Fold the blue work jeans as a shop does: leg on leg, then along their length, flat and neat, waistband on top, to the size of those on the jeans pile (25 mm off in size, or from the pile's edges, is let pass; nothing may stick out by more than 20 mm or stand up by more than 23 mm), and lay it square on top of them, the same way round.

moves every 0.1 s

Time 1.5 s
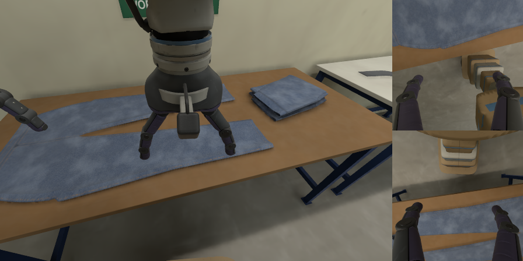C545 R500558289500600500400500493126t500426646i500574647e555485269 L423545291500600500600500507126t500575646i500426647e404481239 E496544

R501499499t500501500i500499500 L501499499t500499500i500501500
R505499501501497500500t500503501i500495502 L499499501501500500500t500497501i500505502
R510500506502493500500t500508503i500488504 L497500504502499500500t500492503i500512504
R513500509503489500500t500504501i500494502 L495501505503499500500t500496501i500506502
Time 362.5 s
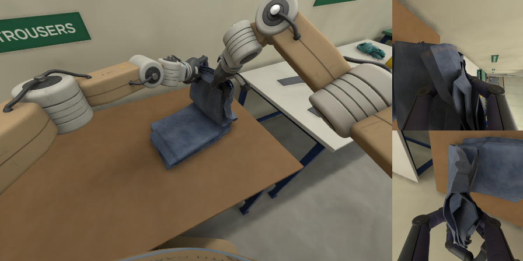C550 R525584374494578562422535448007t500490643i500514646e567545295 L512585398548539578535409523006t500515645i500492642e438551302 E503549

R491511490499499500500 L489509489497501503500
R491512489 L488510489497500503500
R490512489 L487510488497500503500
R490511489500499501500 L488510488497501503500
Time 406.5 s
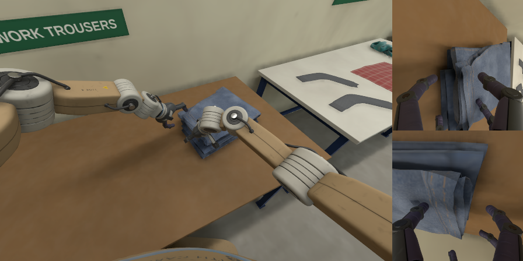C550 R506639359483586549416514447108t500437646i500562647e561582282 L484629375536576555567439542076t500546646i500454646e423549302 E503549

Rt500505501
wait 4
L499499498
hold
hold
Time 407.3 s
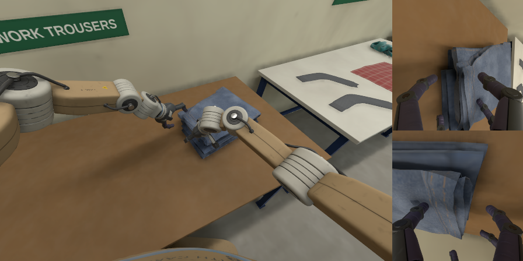C550 R506639359483586549416514447108t500437646i500562647e561582282 L484630374535576555567439542076t500546646i500454646e423549302 E503549

hold
Rt500505500
hold
hold
hold
Rt500506501
Rt500506502
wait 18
Rt500507501
hold
hold
Rt500506501
hold
hold
hold
hold
hold
hold
hold
hold
hold
hold
hold
Rt500505501
hold
hold
hold
hold
Rt500505502
hold
hold
hold
hold
Rt500506501
hold
Rt500506500
Rt500505500
hold
hold
hold
R499501496499500502500
R498502495498500503500
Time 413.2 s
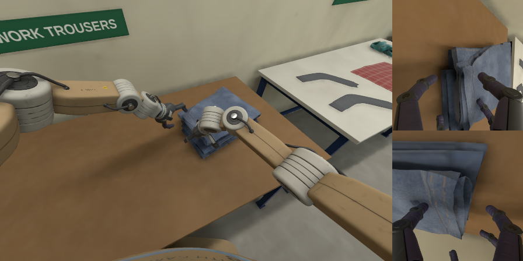C550 R506639359483586549416513447108t500437646i500562647e561583282 L484630374535576555567439542076t500546646i500454646e423549302 E503549

R498502495
R498502495t500507502
R497502495t500508502
R497501495t500510502
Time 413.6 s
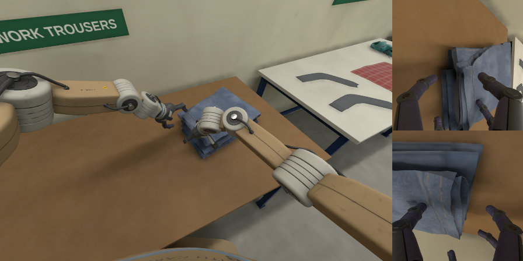C550 R505639358482586548416512447112t500433645i500562647e561583282 L484630374535576555567439542076t500546646i500454646e423549302 E503549

R498498496
R499494496t500512502
R499490497t500511502
R500486498
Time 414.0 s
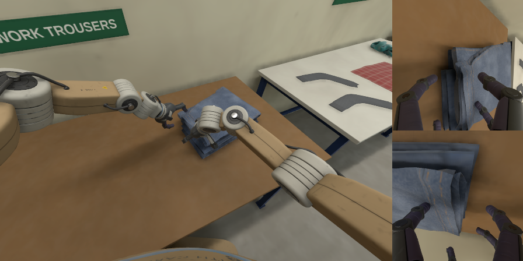C550 R504637357482586547416511447104t500442647i500562647e560583282 L484630374535576555567439542076t500546646i500454646e423549302 E503549

R500482499
R501480499t500500501
R501480499t500494499 L501498499
R501483499t500493499
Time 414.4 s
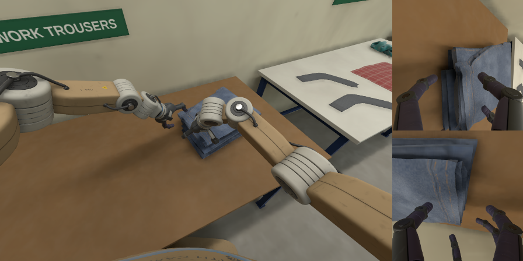C550 R504629357481586547416511447102t500443648i500562647e560582283 L484630374535576555567439542076t500546646i500454646e423549302 E503549

R501488498
R501491498t500497499
hold
hold
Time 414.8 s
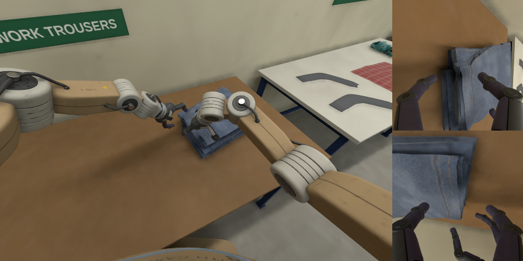C550 R504626357481586547416510447107t500438646i500562647e559581283 L484629374535576555567439542076t500546646i500454646e423549302 E503549

hold
hold
Re502491506
Re504484510
R500498498t500501500i500499500e504483511
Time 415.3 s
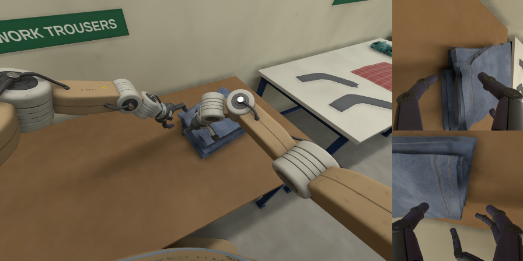C550 R504626357481586547416511447108t500438646i500562646e560578285 L484630375535576555567439542076t500546646i500454646e423549302 E503549

R498498497501500499500e500489506 L500499497499500502500
R496498495 L500499496497499504500
R492499493 L500498495497499506500
R491501492500499500500 L500498495497499507500
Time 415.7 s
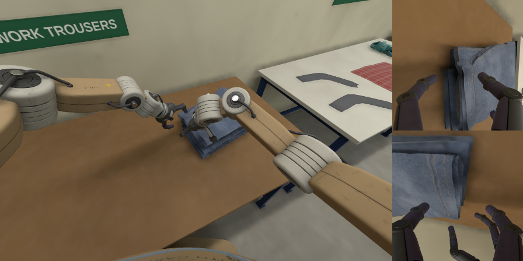C550 R502626356482586548416512447106t500438646i500561646e560576286 L484630373531579552570444544076t500546646i500454646e426548302 E503549

R490501493 L500498495496498508500
R489502492 L501499495496498508500
R489503492500499500500 L501499495497499508500
R490503493 L500499496497499508500
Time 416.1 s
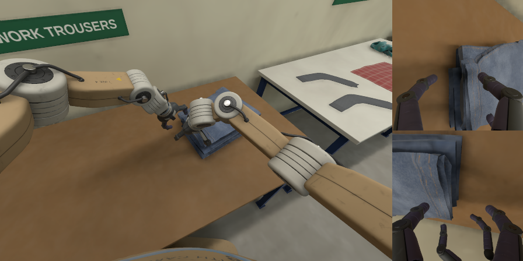C550 R497628353482586548417512446106t500438646i500561646e557577285 L483630372521585548575454548076t500546646i500454646e433545303 E503549

R492503494 L500501496497499507500
R495504495 L500503496497499505500
R497505496 L500504497498500504500
R499505497 L501504498
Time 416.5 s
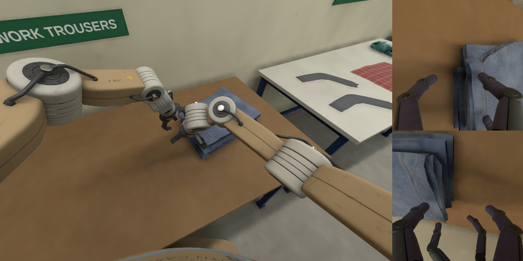C550 R494630351481586548417512446106t500438646i500561646e555577284 L483632371513588545578463551076t500546646i500454646e440546303 E503549

R500505498 L501505498500500501500
R501506498 L500506498500499501500
R501507498 L500506498499500501500
R501507498 L500506498499500501500
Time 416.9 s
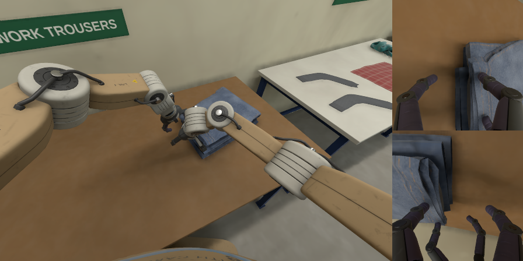C550 R493634351481586548417512446106t500438646i500561646e555578284 L483635371512589544578464551076t500546646i500454646e442548302 E503549

R501506498 L500507498500500501500
R501507498 L500506498500500501500
R501507498 L500506498
R501506498 L500506498
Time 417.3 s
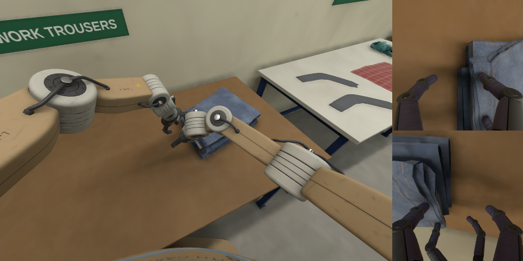C550 R493637351482586548417512446106t500438646i500561646e555579283 L483639371511589544578465552076t500546646i500454646e444551302 E503549

R501507498 L501506498
R501507499 L500507498
R502508499t500502501 L500508498
R502509499 L500508498t500499501
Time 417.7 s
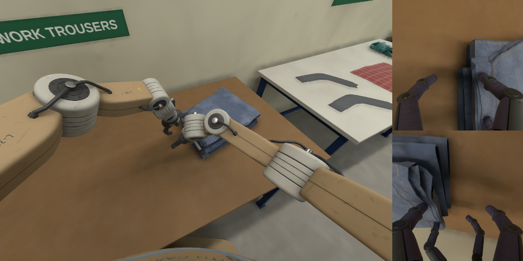C550 R493639352482585549417514446109t500436645i500561646e554579284 L483640372512589544578464551076t500547645i500454646e444552303 E503549

R503508499t500504502 L500508498
Rt500505502 Lt500498501
Rt500506502
Rt500507502 Lt500496501
Rt500507502
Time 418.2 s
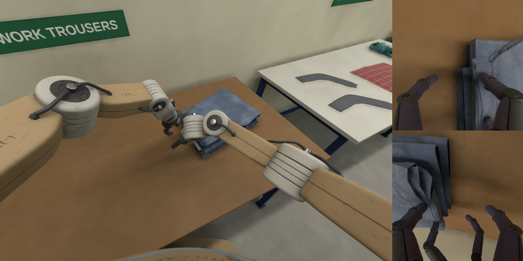C549 R493639353483585550417515446109t500436645i500561646e554579284 L483641373513588545578463551077t500548645i500454646e444553303 E503549

Rt500508502 Lt500496502
Lt500495502
Rt500508502
Rt500508502
Rt500508502 Lt500495501
Rt500509502
L498506498
Lt500495501
hold
Rt500509503
Lt500495501
hold
Rt500509502
hold
Rt500510502
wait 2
Lt500495501
hold
Rt500509501
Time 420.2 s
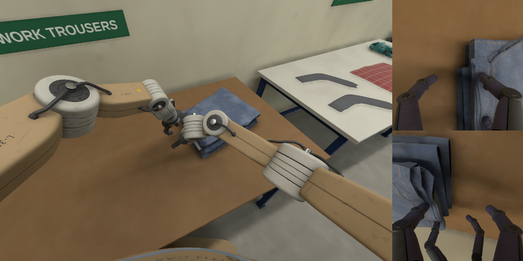C549 R493639353484585550417516446106t500438646i500561646e554579284 L483641373513588545578462550076t500546646i500454646e444553303 E503549

R502506498495500504500 L498506498496499505500
R502504498494500505500t500509501 L498504498496499507500
R503502498 L498502497496499506500
R502499499 L498500497
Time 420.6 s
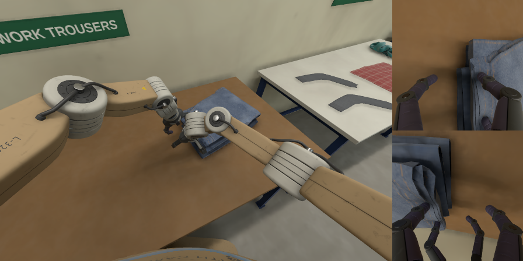C549 R493638353482586548417513446105t500440646i500561646e554578285 L484640373510590543579466551074t500545646i500454646e448553302 E503549

R501496498 L497497497t500496500
R500494497 L497494497
R500491497498500502500t500505501 L498491497t500498500
R500488497t500503501 L499488497
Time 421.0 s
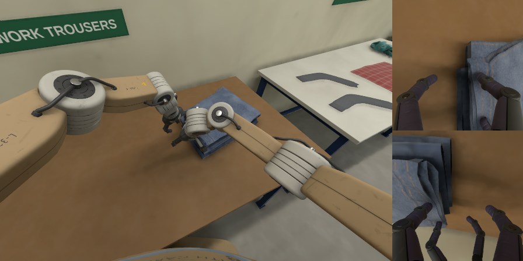C550 R494636351481587546417510445100t500444647i500561646e555578284 L483638372508590542579469552072t500542646i500454646e448550301 E503549

R502487497t500500501 L498487497500500500500t500501500
R503487497t500498500 L498487497501500498500t500502500
R504487497t500495499e502493505 L498487497502500496500t500503500
R505487497t500495498e503494505 L497488497502500494500t500503500
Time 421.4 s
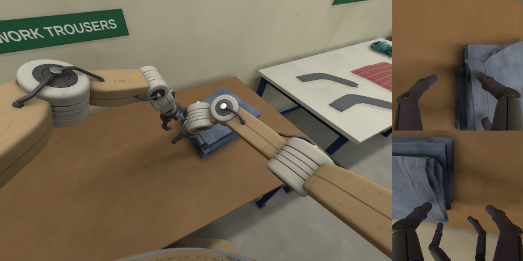C550 R495630351480587546417509445103t500442647i500561646e556576285 L482632371512589544578465552074t500544646i500454646e442546302 E503549

R507487497t500496499e503497503 L496489497503501493500
R507489496 L497490497503501493500
R506490496 L497490498502500494500e482495499
R505492497 L498492498502500495500e488497500
